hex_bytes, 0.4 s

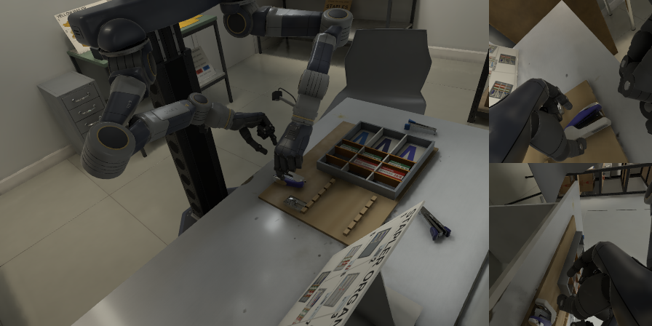R -18 565 796, 54 71 -46, 69 -5 72, 18, tips 15 24 124, 15 70 125, 6 44 74, -10 40 66, -21 39 60. L 31 591 706, 0 100 0, 66 0 75, 32, tips 15 -14 124, 15 -79 125, 6 -44 74, -10 -40 66, -21 -39 59. Base. Camera 1397, -10 61 79, 99 16 0

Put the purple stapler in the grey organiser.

800800800800800800D0C80080080080080080080080080080080080080080080081A80081E7FC80D793A9B800800800800800800800800800800800800800800800800800800
